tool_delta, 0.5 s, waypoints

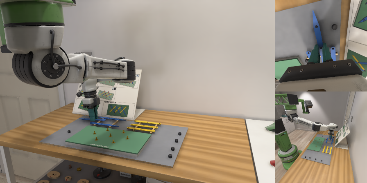R -258 434 1127, 6 100 -3, 37 0 93, 15. Base. Camera 461, -1 25 97, 100 4 0

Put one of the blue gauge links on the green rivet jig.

R489486459499506465485 B500500500
